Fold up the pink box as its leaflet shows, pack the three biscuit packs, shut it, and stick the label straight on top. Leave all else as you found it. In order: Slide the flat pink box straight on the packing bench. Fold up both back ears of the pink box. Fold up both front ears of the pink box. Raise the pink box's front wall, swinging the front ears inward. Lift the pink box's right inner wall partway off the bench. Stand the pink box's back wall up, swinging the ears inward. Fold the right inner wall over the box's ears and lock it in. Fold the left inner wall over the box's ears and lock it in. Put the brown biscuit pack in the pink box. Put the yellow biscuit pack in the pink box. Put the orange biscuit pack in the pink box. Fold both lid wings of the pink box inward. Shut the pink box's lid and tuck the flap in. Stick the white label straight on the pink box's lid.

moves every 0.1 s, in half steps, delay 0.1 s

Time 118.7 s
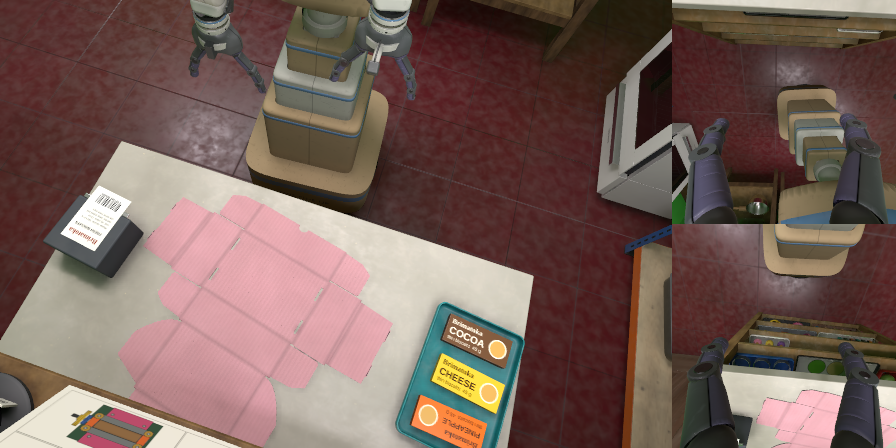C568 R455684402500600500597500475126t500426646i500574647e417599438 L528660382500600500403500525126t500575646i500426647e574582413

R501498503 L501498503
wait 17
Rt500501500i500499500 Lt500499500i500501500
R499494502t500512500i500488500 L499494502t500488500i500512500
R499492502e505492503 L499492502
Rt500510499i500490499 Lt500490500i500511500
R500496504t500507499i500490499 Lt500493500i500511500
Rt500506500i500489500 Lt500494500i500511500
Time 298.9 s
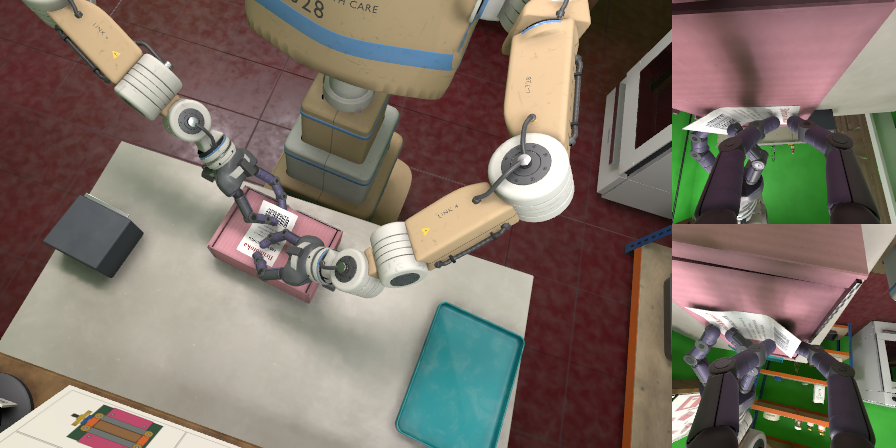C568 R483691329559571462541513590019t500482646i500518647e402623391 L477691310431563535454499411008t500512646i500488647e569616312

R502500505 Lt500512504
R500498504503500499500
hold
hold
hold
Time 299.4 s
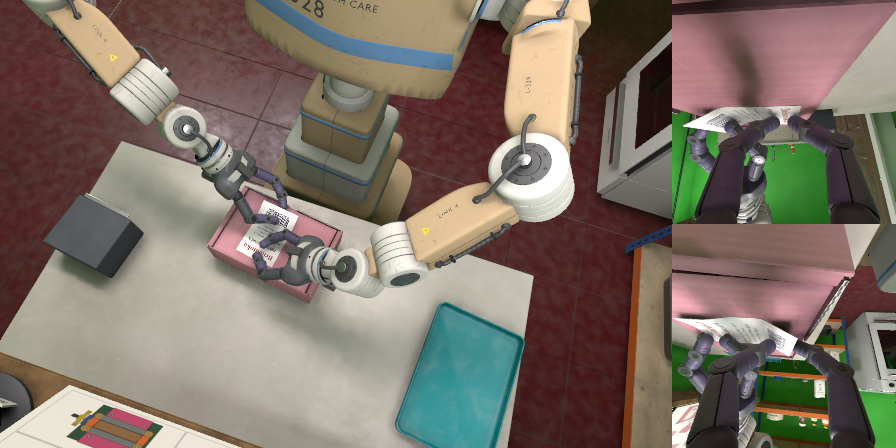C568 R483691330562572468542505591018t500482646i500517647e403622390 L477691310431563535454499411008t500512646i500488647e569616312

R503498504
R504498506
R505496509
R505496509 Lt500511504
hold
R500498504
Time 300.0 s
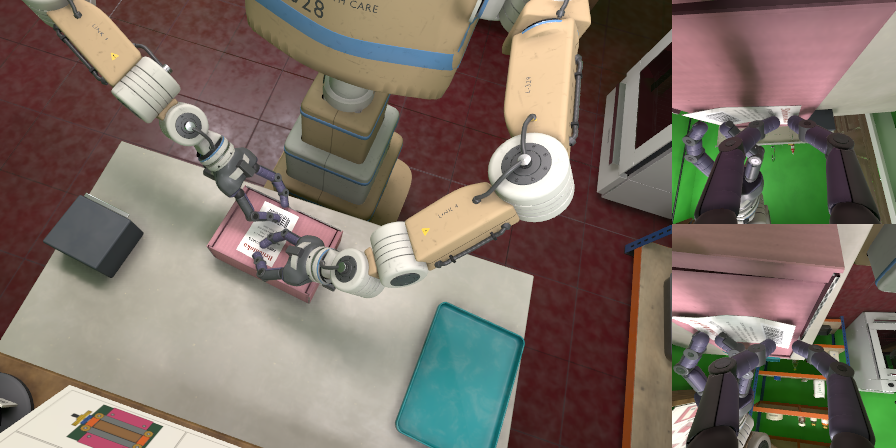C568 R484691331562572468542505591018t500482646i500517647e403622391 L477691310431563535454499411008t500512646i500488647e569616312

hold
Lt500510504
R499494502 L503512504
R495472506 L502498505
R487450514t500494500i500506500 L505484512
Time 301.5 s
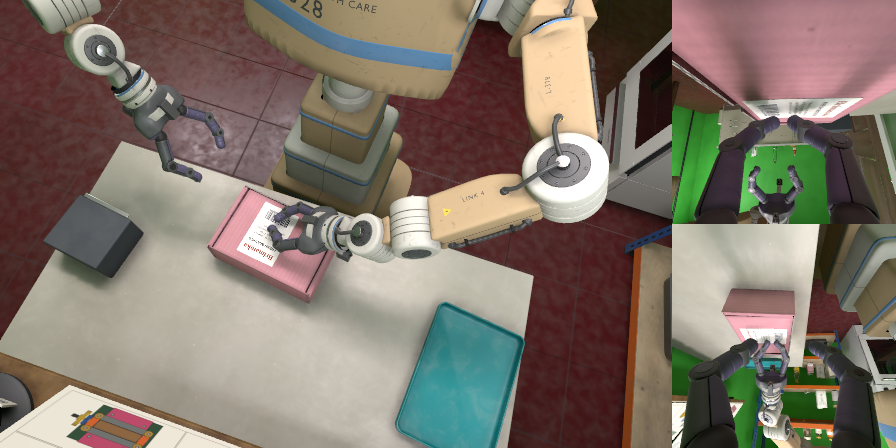C568 R451670348551582474545501589060t500461646i500538647e388602413 L484690324431564534455500411008t500512646i500488647e580613310

R500498500 L502506505
L499484506
L480482513t500501501
L466490519
L477516515
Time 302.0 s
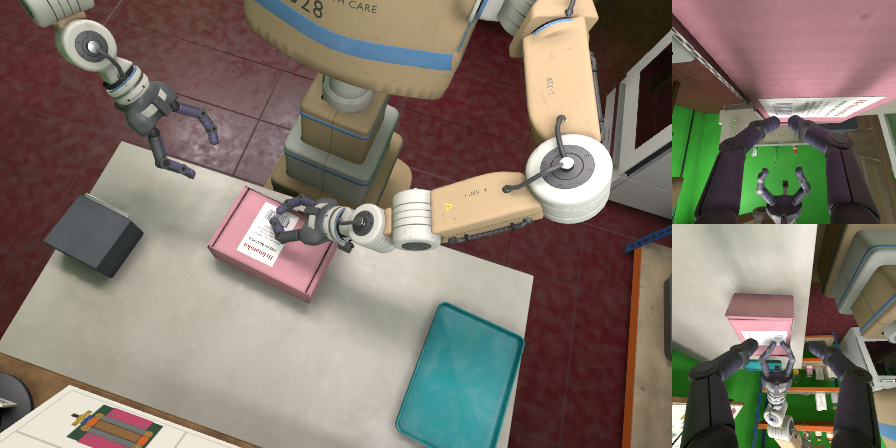C568 R450669348550583475544500590060t500461646i500538647e388601413 L483690328431564534455500411009t500513646i500488647e579613310

L490526506
L496504498
L499484493
L486480469e479484501
L475488450
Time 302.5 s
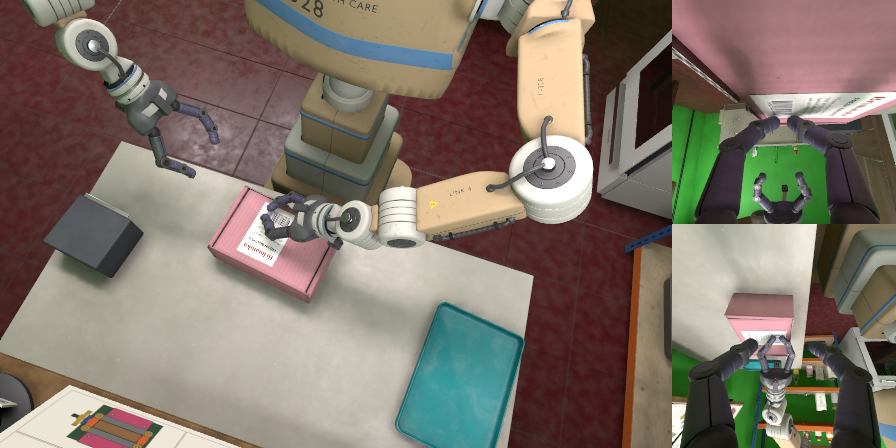C568 R450669348550583475544500590060t500461646i500538647e388601413 L479691329432564535455500411008t500512646i500488647e575615311

L481514462
L493528483
L499504493
L500484491
L487480467t500503501
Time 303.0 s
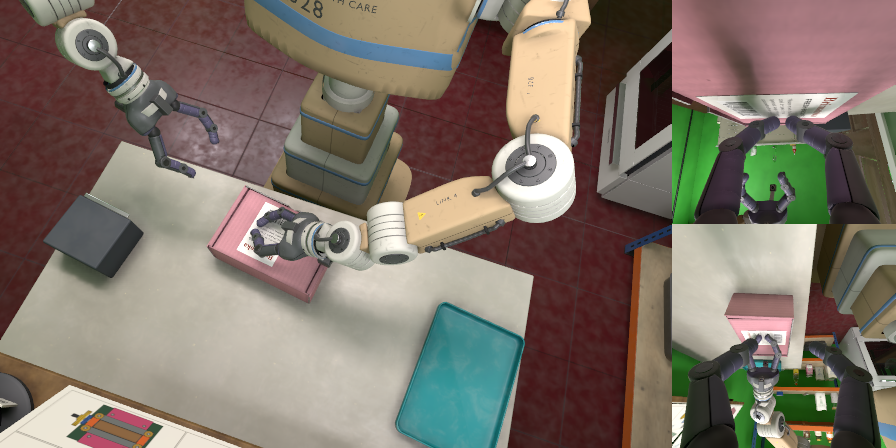C568 R450669348550583475544500590060t500461646i500538647e388602413 L475692321431564535454499411006t500510645i500488647e570616312

L477488451
L481512462
L492526485
L506504496t500499500
L521484494
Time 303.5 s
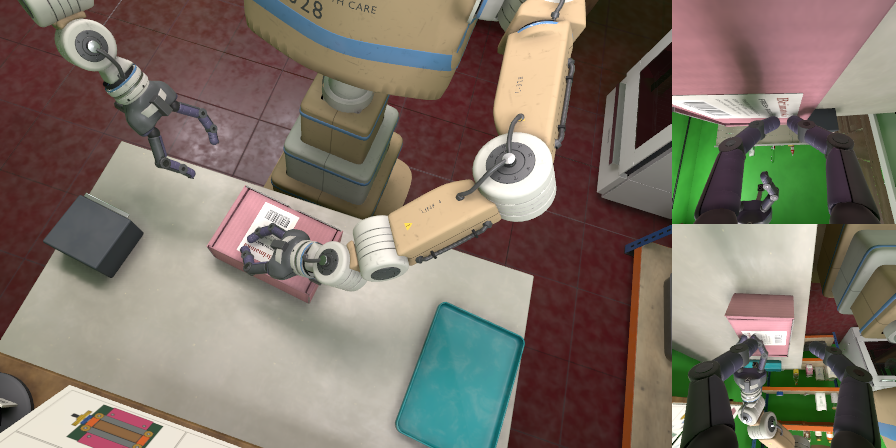C568 R450669348550583475544500590060t500461646i500538647e388602413 L471691312431564535454500411007t500511645i500488647e565617313

L546482478t500502501
L568490466t500501500
L556516476
L529528492
L509504504
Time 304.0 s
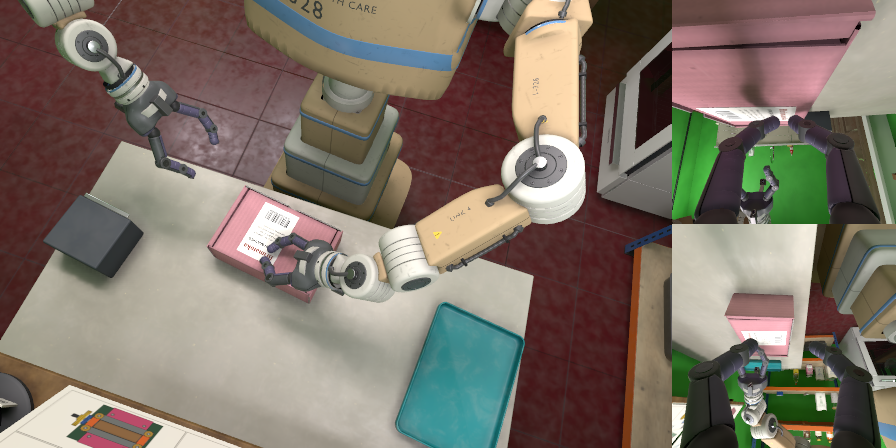C568 R450669348550583475544500590060t500461646i500538647e388602413 L481691307431564534455500411009t500513646i500488647e573616311

L514486513
L521484535
R504496502 L528492552t500499500e530480497
L524516543e516502499
L512526521
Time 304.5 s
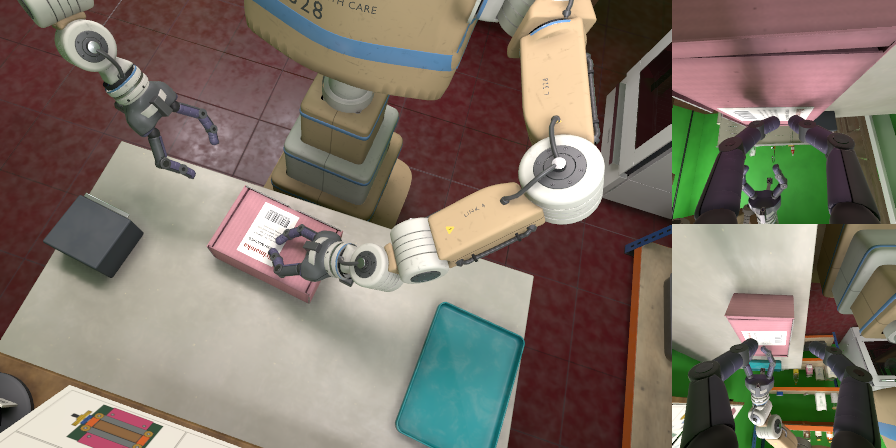C568 R450669348550583475544500590060t500461646i500538647e388602413 L485690313432564534455500411009t500513646i500488647e579613310

L505504512
L510486516
L520484536t500499500
L526492553
L523512545
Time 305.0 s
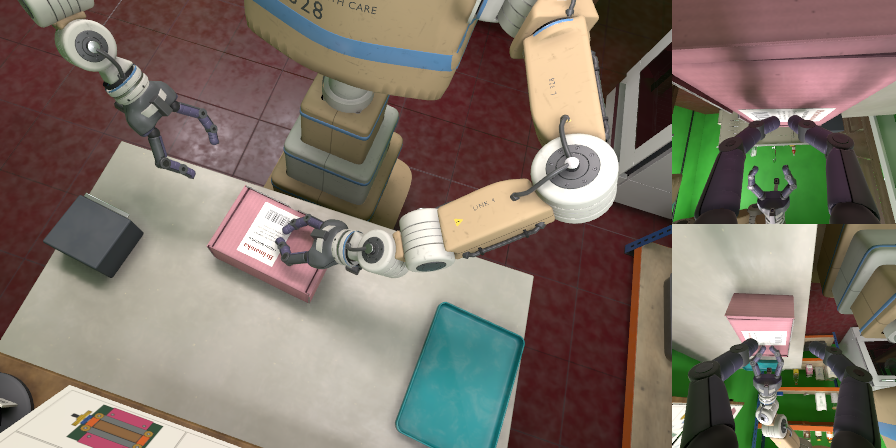C568 R450669348550583475544500590060t500461646i500538647e388602413 L488690318431564534455500411009t500513646i500488647e582612310

L510526520
L505520504
hold
hold
hold
